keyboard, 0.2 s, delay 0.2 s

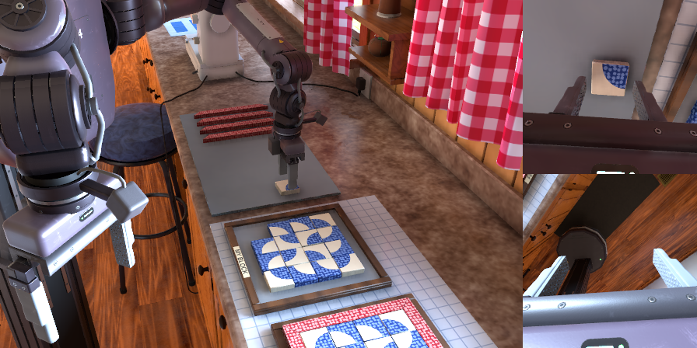R -192 401 418, 0 100 0, -44 0 -90, 110. L 51 713 1131, 0 100 0, 30 0 -95, 60. Base. Camera 762, -1 53 85, 100 2 0

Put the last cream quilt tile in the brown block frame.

L> f5
